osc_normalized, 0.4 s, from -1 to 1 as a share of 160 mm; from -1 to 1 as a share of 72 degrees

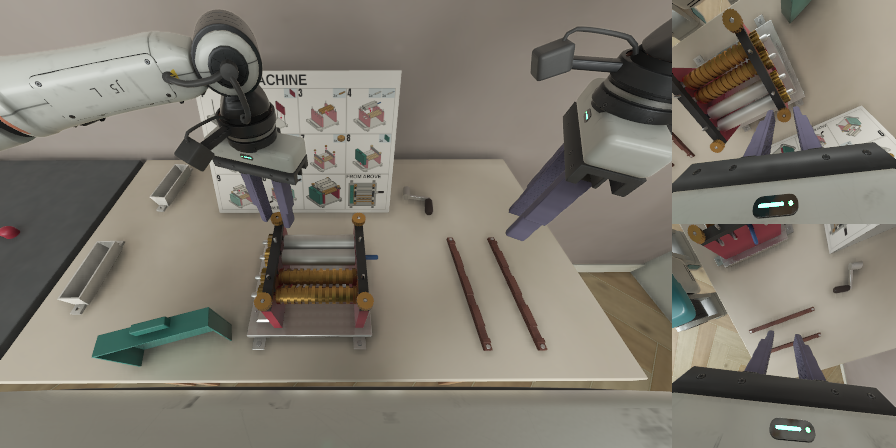R 360 -270 217, 0 -1 -100, 88 -48 0, 37. L 425 109 144, 0 0 -100, 32 95 0, 35. Base. Head 0 53. Camera 144 0 493, 60 0 -80, 0 -100 0

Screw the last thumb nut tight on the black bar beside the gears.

[0.000, 0.000, 0.000, 0.000, 0.000, 0.000, 0.42, 0.001, 0.000, 0.000, 0.000, 0.000, 0.664, 0.46, 0.000, 0.000, 0.000, 0.000, 0.000]
